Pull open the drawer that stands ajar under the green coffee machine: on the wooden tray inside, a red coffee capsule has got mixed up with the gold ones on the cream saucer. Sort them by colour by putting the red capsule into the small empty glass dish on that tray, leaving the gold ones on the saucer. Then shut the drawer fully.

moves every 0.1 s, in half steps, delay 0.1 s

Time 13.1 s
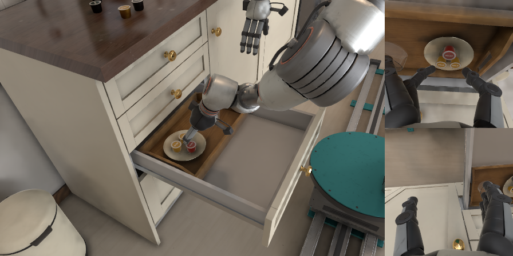C542 R549622496500600500447500415126t500425645i523574647m500574647r477574647e621569542 L487665424462589525446500416053t500536645i523398630m500465646r477400631e547563354

L492552506t500497500m500503500r500498498
L493544503t500492500m500508500
L496534502t500488500m500512500
L498520501t500488500m500512500
L500506500t500498500m500502500
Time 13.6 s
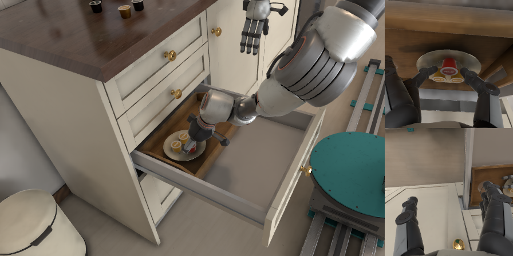C542 R549622496500600500447500415126t500425645i523574647m500574647r477574647e621569542 L485676425462589525446500416041t500530645i523398630m500472647r477400632e549569361

Lt500495499i500502502m500508498r500498499
Lt500496500i500499500m500504500r500497497
Lt500497499i500501500m500504499
Lt500494498i500502502m500509497r500502502
Lt500490497i500505504m500516494r500506505
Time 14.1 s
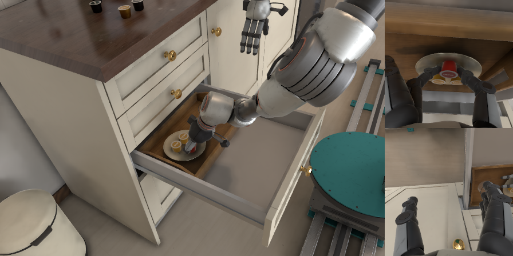C542 R549622496500600500447500415126t500425645i523574647m500574647r477574647e621569542 L485677425461589525446500416028t500524645i523399630m500478647r477399630e549569362

Li500506505m500515495
Lt500490497i500507505m500515495r500506505
Li500506505r500506505
L500496500i500506504r500507505
L500476500i500506504
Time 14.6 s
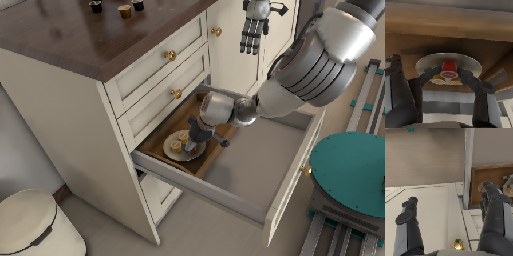C542 R549622496500600500447500415126t500425645i523574647m500574647r477574647e621569542 L485677425461589525446500416025t500523644i523408638m500480646r477407637e549569362

L501452502500502500500e479466470
L504432509499508498500i500504502r500504502
L508424525497516499500
L520442548497530497500i500502501r500504502
L528470568496544495500i500504502r500505502
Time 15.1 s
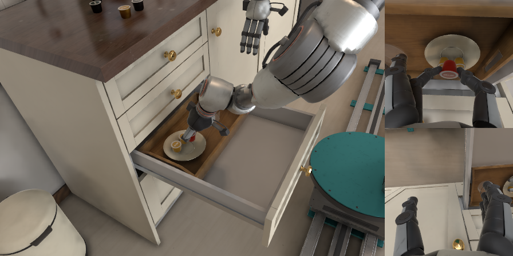C542 R549622496500600500447500415126t500425645i523574647m500574647r477574647e621569542 L487662429464589527438499421025t500523644i523415642m500480646r477414641e542558355

L532488578496550495500
L533496581498552494500r500505502
L533500580501552497500i500503501r500504502
L532500578502552499500
L531500576504550500500i500503501
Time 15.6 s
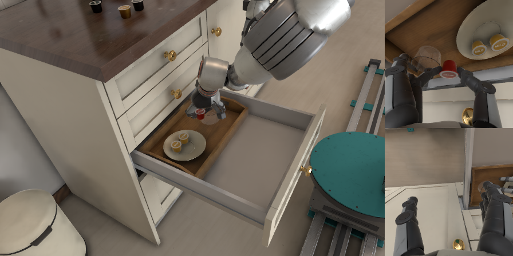C542 R549622496500600500447500415126t500425645i523574647m500574647r477574647e621569542 L496660451482591539409500459025t500523644i523420644m500480646r477421644e532554368

L529500570504544500500
L521500552504532500500
L514498533504522500500
L509498516502512499500
L503500507500504500500
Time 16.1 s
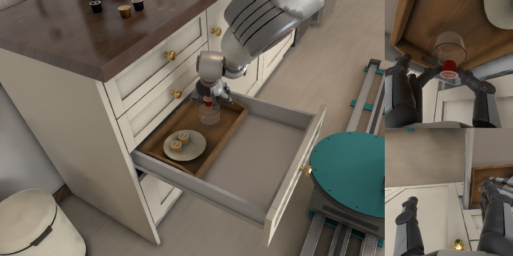C542 R549622496500600500447500415126t500425645i523574647m500574647r477574647e621569542 L502660465495589546401500489025t500523644i523422645m500480646r477422645e528551378

hold
L500500500
hold
hold
L499514498
L497530499
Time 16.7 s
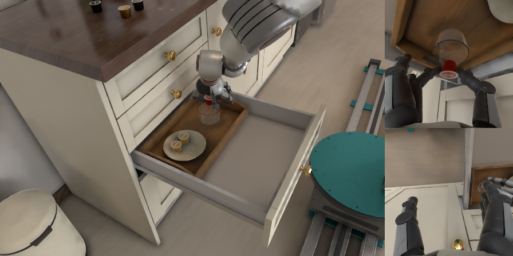C542 R549622496500600500447500415126t500425645i523574647m500574647r477574647e621569542 L503660466496589546400500491025t500523644i523422645m500480646r477422645e528551379

L497536499
L497536499t500493498m500511497
L499530498t500498499m500504499
L500522500t500501500m500499500
L500512500t500501500m500499500
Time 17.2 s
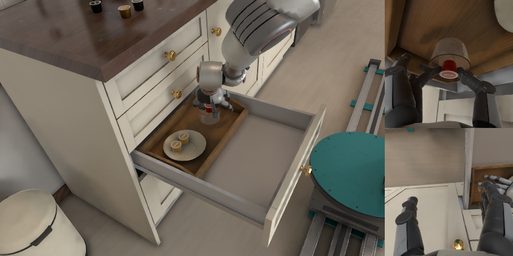C542 R549622496500600500447500415126t500425645i523574647m500574647r477574647e621569542 L502669465496589546400500491026t500524644i523422645m500479646r477422645e529555384

Lt500502500m500498500
Lt500503500m500498500
Lt500506500i500496498m500495500r500495498
Li500487493m500495500r500487493
Li500483490m500495500r500486492
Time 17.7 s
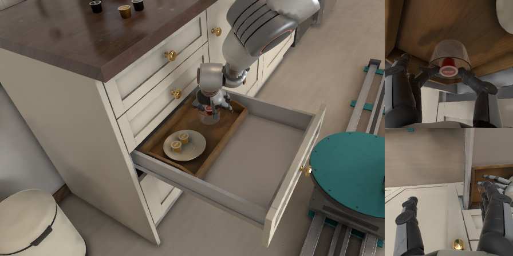C542 R549622496500600500447500415126t500425645i523574647m500574647r477574647e621569542 L502670465496589546400500491034t500528644i523420644m500476646r477419644e530556385

Li500484490m500495500r500487491
L500502500i500488492m500495501r500487491
Lt500501501i500492494m500495501r500490492
Lt500502501m500494501r500493495
L502498499i500498498
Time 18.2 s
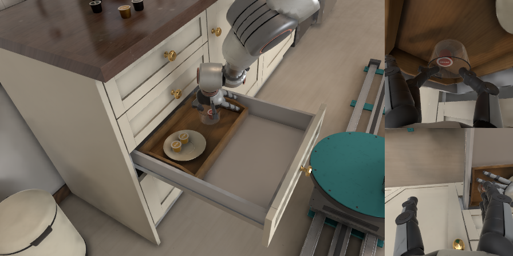C542 R549622496500600500447500415126t500425645i523574647m500574647r477574647e621569542 L502670466496589546400500491038t500529645i523399631m500473646r477400632e530556385

L503476497m500494502r500497497
L508452494m500494501
L520432485i500497497m500499500r500499499
L532424474501496502500m500502500
L555444454500492504500m500503500
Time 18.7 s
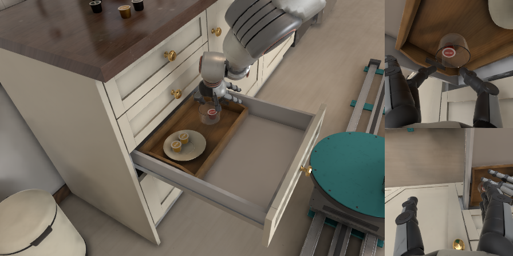C542 R549622496500600500447500415126t500425645i523574647m500574647r477574647e621569542 L506658463495589546400499490045t500531645i523400631m500468647r477397629e529552377

L574468437500488506500
L581484430503486507500t500499500
L583494429503486507500
L583498429503486507500
L585498428503486507500
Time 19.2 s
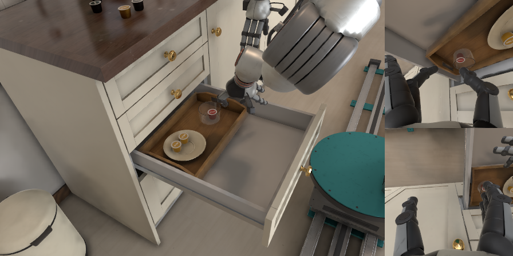C542 R549621496500600500447500415126t500425645i523574647m500574647r477574647e621569542 L526651445484588544403493478042t500531645i523400631m500470647r477397629e541553351

L587498427501488508500
L586500426501488508500
L584500426503486507500
L587500427504486509500
L587500427504486509500e551488455
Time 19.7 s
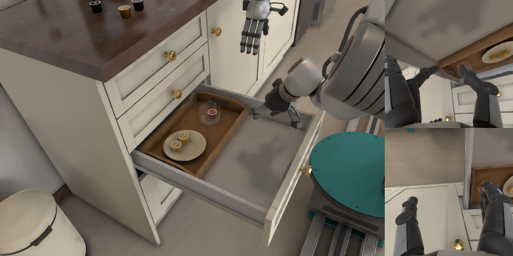C542 R549622496500600500447500415126t500425645i523574647m500574647r477574647e621569542 L551650423470585543408485464042t500530645i523400631m500470647r477397629e561553330

L586500426506486508500
L586500426506486508500
L586500426503488507500
L586502426503488507500
L583508429506486508500
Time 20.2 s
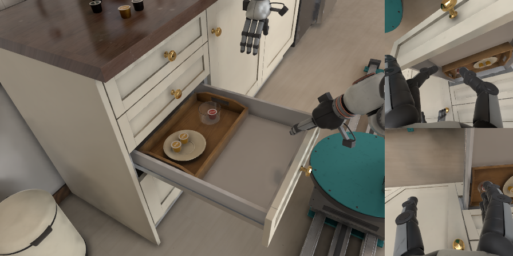C542 R549622496500600500447500415126t500425645i523574647m500574647r477574647e621569542 L571649405459581541414480453042t500530645i523400631m500470647r477397629e570549322

L569532441506486510500
L548556459506486510500e543544510
L521570483506488508500
L494568502502490506500
L471546518501494502500
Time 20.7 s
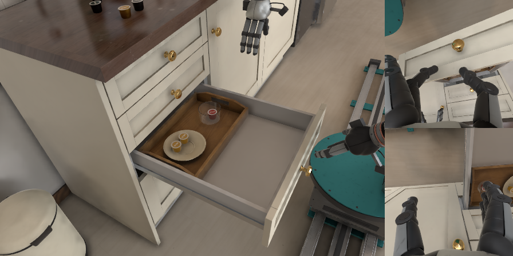C542 R549621496500600500447500415126t500425645i523574647m500574647r477574647e621569542 L583663395446574540423475441042t500530645i523400631m500470647r477397629e584560323

L458520528500498500500
L446506533
L437500541t500501500
L415500557
L405500563t500504501e464512528
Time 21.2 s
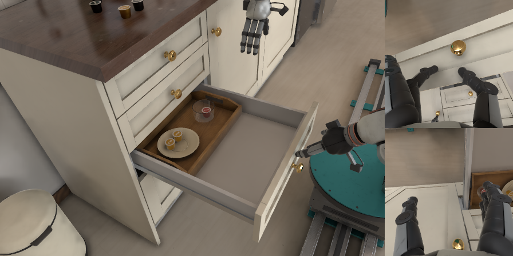C542 R549621496500600500447500415126t500425645i523574647m500574647r477574647e621569542 L570666403445574539424475440040t500528644i523400631m500470647r477397629e581562326

L401500564e461512531
L400500563t500504501e464514532
L401500560e464516534
L402498562t500504501e463516537
L400498563t500505501e463516541
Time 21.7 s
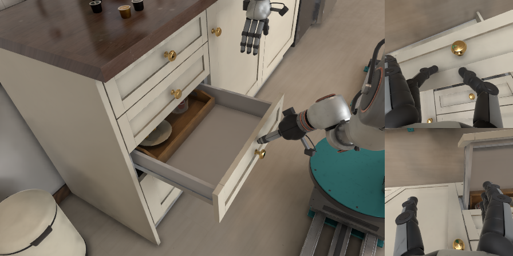C542 R549621496500600500447500415126t500425645i523574647m500574647r477574647e621569542 L545666419445574539424475440041t500529645i523400631m500470647r477397629e572566334

L400498563e463516546
L400498563t500505501e461516548
L401498560e463514552
L401498560t500505501e460512555
L401498560e460512560
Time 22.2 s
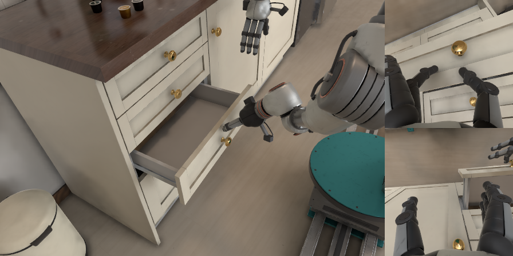C542 R549621496500600500447500415126t500425645i523574647m500574647r477574647e621569542 L519666435446574539424476440041t500529645i523399631m500470647r477397629e563571347

L400498561t500506501e459510564
L401498560e461508568
L409498557e464506569
L419498551t500506501e468504565
L434498540t500506501e475500554
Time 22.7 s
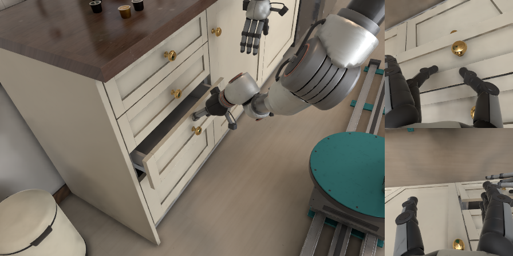C542 R549622496500600500447500415126t500425645i523574647m500574647r477574647e621569542 L492666452446574539424476440042t500530645i523399631m500470647r477397629e551573367

L448498530
L461498525t500505501
L467498520
L481500512t500504501
L495500504t500498500
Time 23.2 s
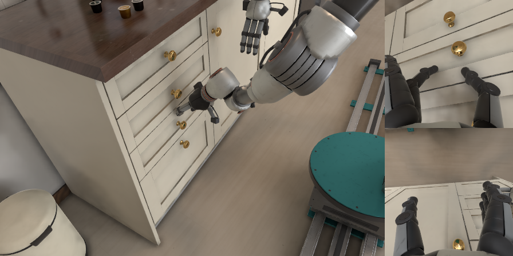C542 R549622496500600500447500415126t500425645i523574647m500574647r477574647e621569542 L482666458445574539424476440046t500534645i523399631m500470647r477397629e548573376

Lt500498500
Lt500498500
L501498502t500501500m500497500
L518492491t500508500m500491500
L540486477t500516499m500487499
L560480462t500512500
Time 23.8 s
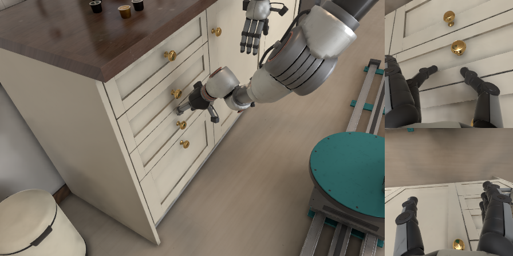C542 R549622497500600500447500415126t500425645i523574647m500574647r477574647e621569542 L484664457445574539424475440052t500536645i523399631m500466647r477397629e548572371

L567476457t500507500
L553480465t500502500m500497500
L534488477
L519494488
hold
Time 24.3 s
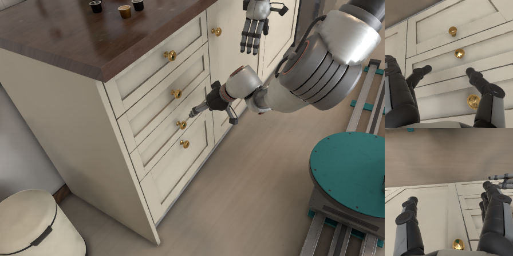C542 R549622496500600500447500415126t500425645i523574647m500574647r477574647e621569542 L497659449445574539424475440070t500545645i523399631m500457646r477397629e551570359

hold
L502500499
hold
hold
hold
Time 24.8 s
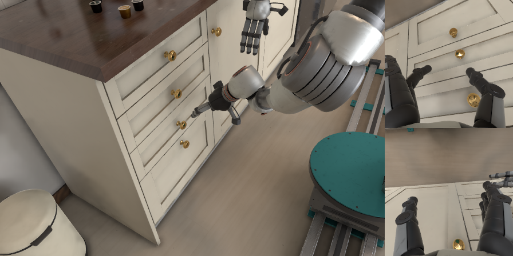C542 R549622496500600500447500415126t500425645i523574647m500574647r477574647e621569542 L499659448445574539424475440070t500545645i523399631m500457647r477397629e551569358

hold
hold
hold
hold
hold
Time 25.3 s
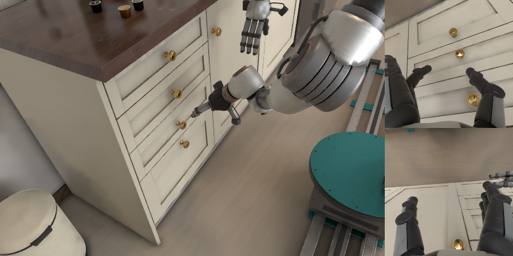C542 R549622496500600500447500415126t500425645i523574647m500574647r477574647e621569542 L499659448445574539424475440070t500545645i523399631m500457647r477397629e551569358

hold
